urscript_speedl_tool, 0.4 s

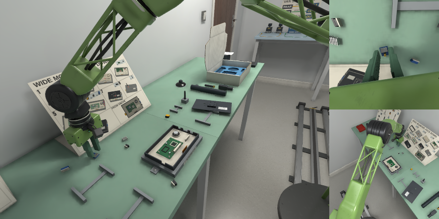R -284 428 429, 0 100 0, -36 0 -93, 23. Base. Camera 1246, -4 52 85, 100 8 0

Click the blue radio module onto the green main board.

speedl(in_tool([0.001, 0.000, 0.027, 0.00, 0.00, 0.00]), a=5)
rq_move(232)
set_base([0.000, 0.000, 0.000])
